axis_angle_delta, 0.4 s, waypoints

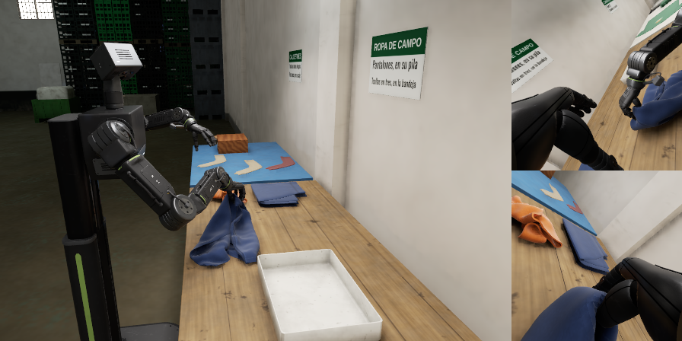R 488 109 916, 19 19 -96, 68 69 27, 4, tips 14 26 105, 18 43 106, 2 41 107, -11 39 103, -23 40 91. L 359 277 1121, 24 -25 -94, -67 66 -34, 81, tips 13 10 103, 18 -89 104, 3 -90 105, -11 -90 102, -24 -88 86. Base. Camera 363 -1360 1470, 14 95 -28, 99 -15 -1

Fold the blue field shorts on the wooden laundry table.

right position: 0.3 2.4 -1.3; rotation: -0.79 0.62 0.00 0.6; gripper: 0.0; thumb: 0.3 3.4 -1.6; index: -0.3 -2.1 -1.1; middle: 0.2 -1.2 -0.7; ring: 0.0 0.0 -0.1; little: 0.1 0.0 0.1
left position: 0.0 0.0 0.0
